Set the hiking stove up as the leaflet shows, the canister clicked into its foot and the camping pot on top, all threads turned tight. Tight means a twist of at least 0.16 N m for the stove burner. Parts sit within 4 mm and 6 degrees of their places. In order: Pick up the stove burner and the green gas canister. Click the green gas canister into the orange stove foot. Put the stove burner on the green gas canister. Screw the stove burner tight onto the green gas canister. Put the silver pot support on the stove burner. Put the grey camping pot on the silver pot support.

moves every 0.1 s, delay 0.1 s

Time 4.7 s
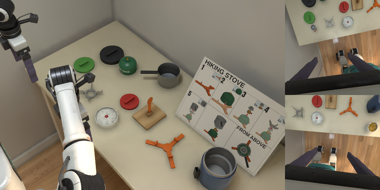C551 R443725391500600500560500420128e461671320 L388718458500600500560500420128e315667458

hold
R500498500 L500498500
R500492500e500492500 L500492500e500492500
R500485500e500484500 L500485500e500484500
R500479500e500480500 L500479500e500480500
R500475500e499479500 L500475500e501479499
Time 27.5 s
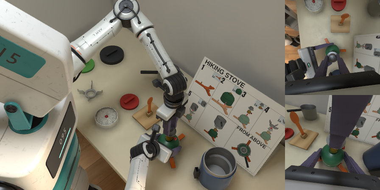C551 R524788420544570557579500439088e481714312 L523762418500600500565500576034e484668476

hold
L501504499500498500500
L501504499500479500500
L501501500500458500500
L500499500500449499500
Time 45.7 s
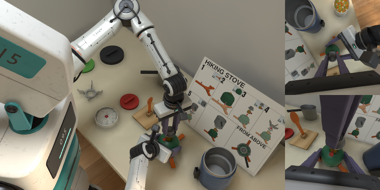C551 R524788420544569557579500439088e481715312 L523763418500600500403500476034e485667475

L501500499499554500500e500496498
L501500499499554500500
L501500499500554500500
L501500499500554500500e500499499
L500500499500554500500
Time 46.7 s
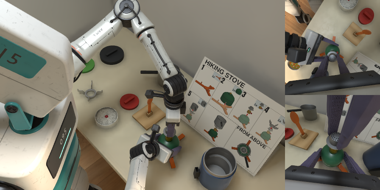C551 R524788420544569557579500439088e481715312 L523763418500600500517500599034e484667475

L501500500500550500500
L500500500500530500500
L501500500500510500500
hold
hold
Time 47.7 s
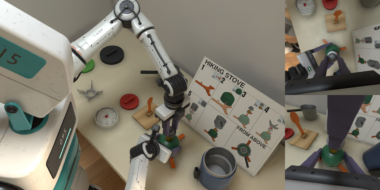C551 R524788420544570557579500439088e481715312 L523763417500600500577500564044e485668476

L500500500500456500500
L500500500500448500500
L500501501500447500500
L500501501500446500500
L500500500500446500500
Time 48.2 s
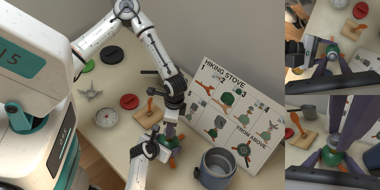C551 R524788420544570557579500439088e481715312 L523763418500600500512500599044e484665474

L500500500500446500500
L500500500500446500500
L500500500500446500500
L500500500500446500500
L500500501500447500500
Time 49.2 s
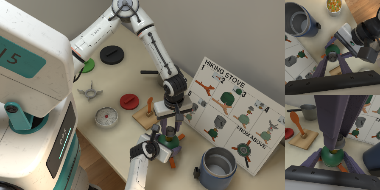C551 R524788420544569557579500439088e481715312 L523763417501600500412500453044e484658470

L500500500500446500500e500501501
L500500500500446500500e501503502
L500501501500446500500
L501500500500446500500e500501500
L501500500499446500500e500503503
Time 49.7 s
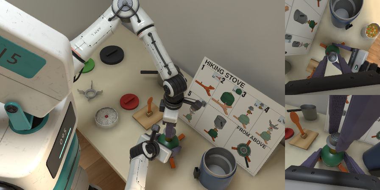C551 R524788420544570557579500439088e481715312 L523764418500600500486500401044e484658469

L500501501499446500500e500503503
L500500500500447500500
L500500500500447500500e500500499
L500500500500446500500e500502502
L499500500500446500500
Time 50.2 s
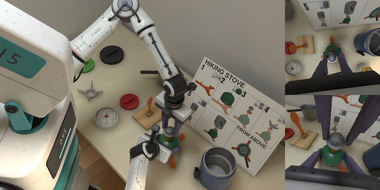C551 R524788420544570557579500439088e481715312 L523763417500600500584500446044e484658470

L500500500500446500500e500499499
L500500500500450500482
L500500500500468500500e499499500
L501500500500490499500
L501501500500519500500
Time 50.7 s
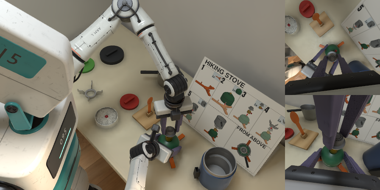C551 R524788420544569557579500439088e481715312 L523763417500600500597500522044e484657469

L500500500500543500500
L501500500500553500500
L501500500500554500500
L501500500500554500500
L501500500500555500500
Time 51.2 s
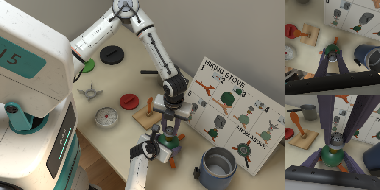C551 R524788420544569557579500439088e481715312 L523764417500600500588500452034e484661471

L502500500500555500500
L502500500500554500500
L502500500500554500500e501510506
L502500500500554500500
L502500500500554500500
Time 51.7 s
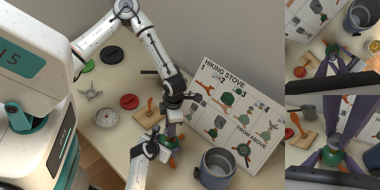C551 R524788420544570557579500439088e481715312 L523764418500600500492500400034e484667475

L502500499500554500500e501499498
L502500499500554500500
L502500499500554499500
L501500499500555499500
L501500499500555499500e500495497
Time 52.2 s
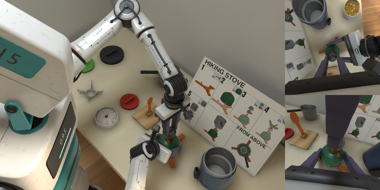C551 R524788420544569557579500439088e481715312 L523764418500600500416500447034e485667475

L502500499500554500500
L501500498500554500500
L501500499499554500500e500500500
L501500499499554500500
L501500499500555500500
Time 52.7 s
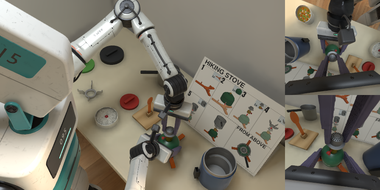C551 R524788420544569557579500439088e481715312 L523764418500600500416500555034e485667475

L501500499500552500500
L501500499499533499500
L501500500499512499500
hold
L501500499
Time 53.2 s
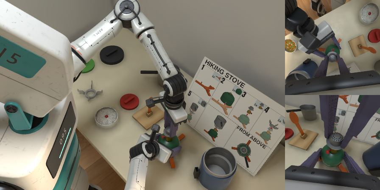C551 R524788420544569557579500438088e481715312 L523764418500600500461500592034e485668476

L501500499500501500522
hold
hold
hold
L499498500
L499487501
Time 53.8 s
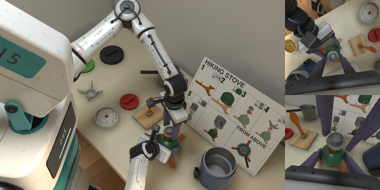C551 R524788420544569557579500438088e481715312 L523764417500600500461500592056e485668476

L499475501500500500518
L497475503500498500500
L492481508499494502500
L483488516499489503500
L475494523499485504500
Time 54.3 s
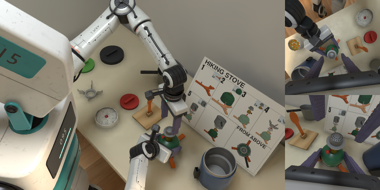C551 R524788420544569557579500438088e481715312 L520753420499600499456501590074e478665481

L472499526498483504500
L471503526497483504500
L470505526497483504500
L470506526498483504500
L471506525498483503500
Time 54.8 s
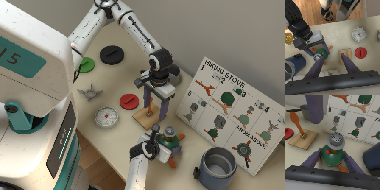C551 R524788420544569557579500438088e481715312 L506753433494600493431501573074e464673495

L471507525497483503500
L471507525497483504500
L471507524497483504500
L471507524497483503500e454566499
L471508524497483502500e451552493
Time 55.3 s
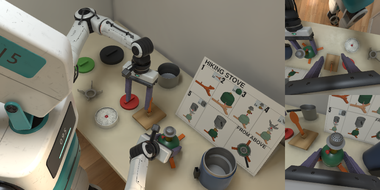C551 R524788420544569557579500439088e481715312 L488757448493598482410501543074e434711506

L470508525497483502500e447536490
L471507525497482502500e448524487
L471507525496482502500e449520483
L471508525496483502500e449514480
L471508525497483502500e450507479
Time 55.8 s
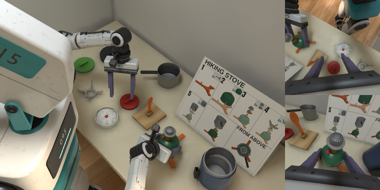C551 R524788420544569557579500439088e481715312 L472761461498596472400501510074e404727497

L471507525497483501500e453506475
L471507524496483500500
L471508524496483500500
L471509524497483500500
L472510523497483500500
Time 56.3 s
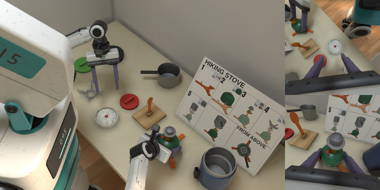C551 R524788420544569557579500439088e481715312 L458765473508594466402501480074e385731483

L472511522496483499500
L473512522496483499500
L475515521496483499500
L477519520497483498500
L483521515498486498500
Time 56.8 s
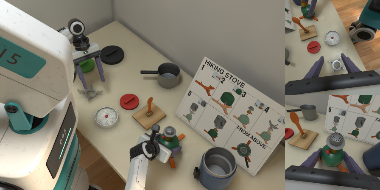C551 R524788420544569557579500439088e481715312 L441772486524590463416500446074e370735463

L490519509498489499500
L496512504499494500500
hold
hold
hold
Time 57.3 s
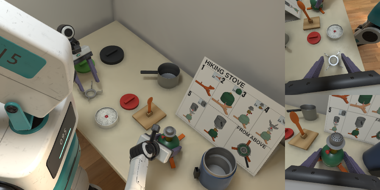C551 R524788420544569557579500439088e481715312 L437779490530588464424500435074e369737458

hold
hold
hold
L499510501500499500500
L498520502
L498524502
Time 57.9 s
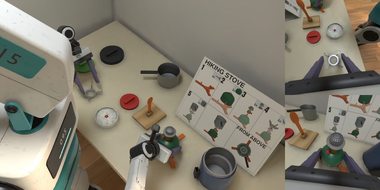C551 R524788420544569557579500439088e481715312 L436783490530589465425500434074e369738457

L499524501
L500522501
L500519500
L500511500
hold
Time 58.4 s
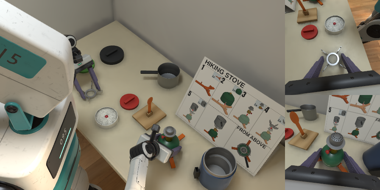C551 R524788420544569557579500439088e481715312 L436794491530588465425500434074e370741455

hold
L500500500501500500466
hold
hold
hold
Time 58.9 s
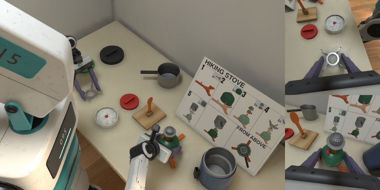C551 R524788420544569557579500439088e481715312 L436794491530589466425500434064e370741454

hold
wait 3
R499503500500500500533
hold
hold
hold
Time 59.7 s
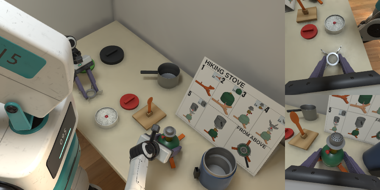C551 R524788420544569557579500439088e481715312 L436794491530589466425500434051e370741454

hold
R501500501500500500500
hold
hold
R497494495 L500494500
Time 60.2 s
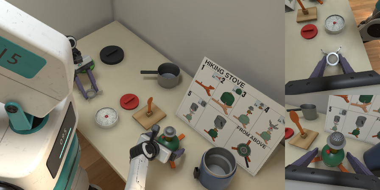C551 R524789420544570557579500439121e481715312 L436794491530589466425500434051e370741454

R491485487 L500483500
R487478481 L504475497500501500500
R485476481 L510473491499502500500
R485478480 L518473484499504500500
R486481478 L526473477500508500500
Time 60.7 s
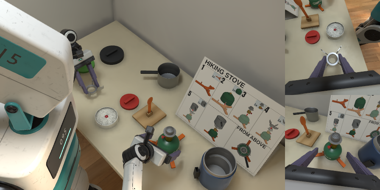C551 R517778410544569557579500439121e481709300 L441781487529589464423500437051e370738459

R485488471 L531473473500509500500e514503521
R484497462499501501500 L534475471499509500500
R483502455498503502500 L535477470499510499500
R483503452497505503500 L535479470499510499500
R483501451497506503500 L535480470499509499500e523486538
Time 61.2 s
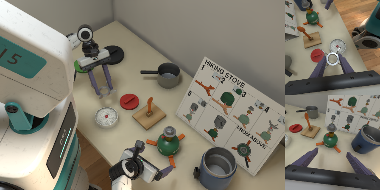C551 R508775389545572553576500435121e476706281 L459768471522589460412500452051e381739473

R484496452497506503500 L536480469500509499500e527481540
R486493459497504502500 L536481468500509500500e538487539
R490493470 L537482469499509499500e545489536
R494495482 L537484470499509499500
R497498492 L537484470499509499500
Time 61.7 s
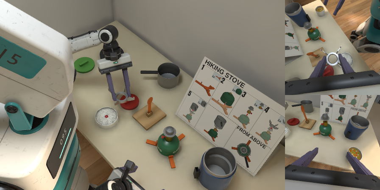C551 R501772370546574548572500431121e469702266 L477759455515589457406500467051e397732491

L537484469499509499500
L538485469499509499500
L539487469499509499500
L539488469499509499500
L539489469499508499500
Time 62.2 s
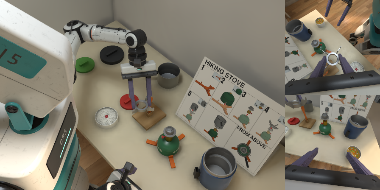C551 R501772369546575548572500431121e467701264 L500750435505589455401499487051e436707506

L540491468499508499500
L540496469499509498500
L540503470499509498500
L534510474499508498500
L523517482499506498500
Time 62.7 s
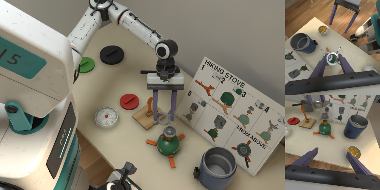C551 R501772369546575548572500431121e467701265 L518749420498589454400499503051e460678499

L513515490499504498500
L506507497
hold
hold
hold
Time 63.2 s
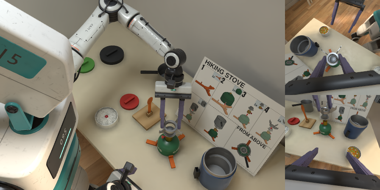C551 R501772369546575548572500431121e467701264 L523754416497589454400500508051e469674493

hold
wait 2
L501506501
L501512501500499500500
L500513501
L499511501
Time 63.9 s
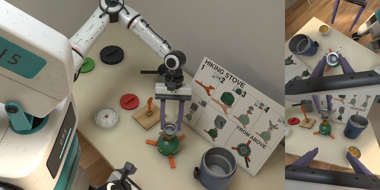C551 R501772369546575548572500431121e467701264 L523759416497589454400500507051e470675492

L500511500e504499497
L500510500e505495495
L500506500e503498497
hold
hold
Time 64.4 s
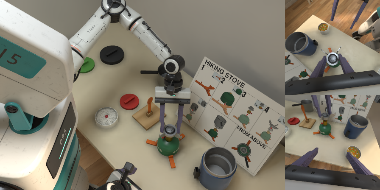C551 R501772369546575548572500431121e467701264 L523762416497589454400501507051e471674491

hold
L500501500500500500516
hold
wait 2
L500501500
hold
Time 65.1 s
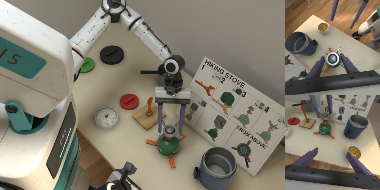C551 R501772369546575548572500431121e467701264 L523763416497589454400500507067e471674491

L500492500
L500478500
L500470500500500500540
L500469501500500501540
L498474511500499501540
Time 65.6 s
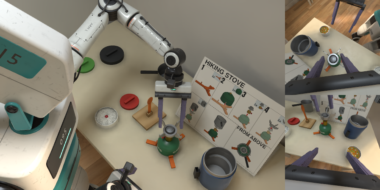C551 R501772369546575548572500431121e467701264 L523753416497589454400500507067e469672492

L495480526501496500540
L492487540501491500535
L492493548502487500500
L494498552503485501500
L496503553503484501500
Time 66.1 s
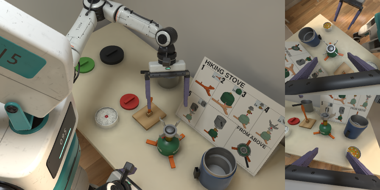C551 R501772369546575548572500431121e467701264 L520744439506590456401501488128e450686504

L499507554503483501500
L500509554503483501500e479544502
L502511554503483502500e483532499
L504514554503483502500e487524498
L507515553503483501500e490516498
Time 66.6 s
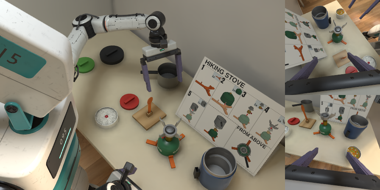C551 R501772369546575548572500431121e467701264 L521749468518591463410500457128e438710506

L508517553504483502500
L510519552504483502500
L512521551503483502500
L514523549502487501500
L515525545
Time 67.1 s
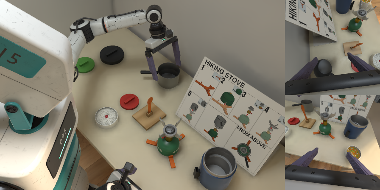C551 R501772369546575548572500431121e467701264 L526760496524593472427499432128e437712505

L513525539
L511522530
L507515519502499499500e509483502
L503506509e502492501
L501502502e499500500
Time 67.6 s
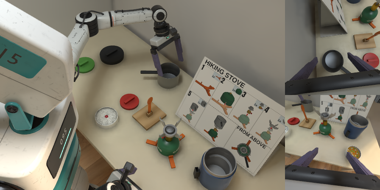C551 R501772369546575548572500431121e467701264 L531770509525593474427500431128e442703506

Le500501500
hold
hold
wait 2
L499510502
L499521503
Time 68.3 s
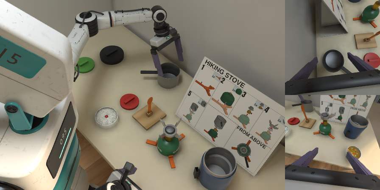C551 R501772369546575548572500431121e467701264 L531770509525593474428501431128e442704506

L500526503
L501526502
L500525501e504509498
L500521501500500500500e502518497
L501513499e502511498
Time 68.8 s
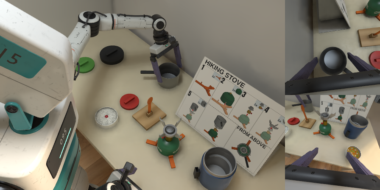C551 R501771369546575548572500431121e467701264 L531784510525593474427500431128e444707505

L501504500
hold
L499500500500500500463
hold
hold
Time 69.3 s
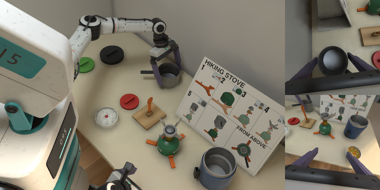C551 R501772369546575548572500431121e467701264 L531787510525593474427500431128e444707505

hold
hold
hold
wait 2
L500486500
L501473498e495491502
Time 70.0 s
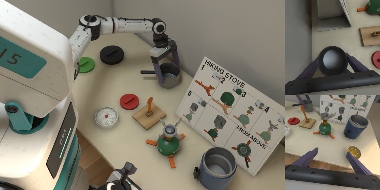C551 R501772369546575548572500431121e467701264 L531787510525593474427500431105e444707505

L500468494500497500500e491505501
L499469493500493501500e489511500
L499469492500491501500e490510500
L500466485499488500500e490509500
L500464480500484500500
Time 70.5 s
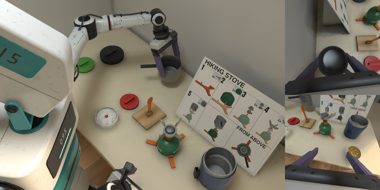C551 R501772369546575548572500431121e467701264 L531770507527594477434500425105e440708506

L500465475500483500500
L500469470499483500500
L499473467499483500500
L499476465499483500500
L499479464499483500500
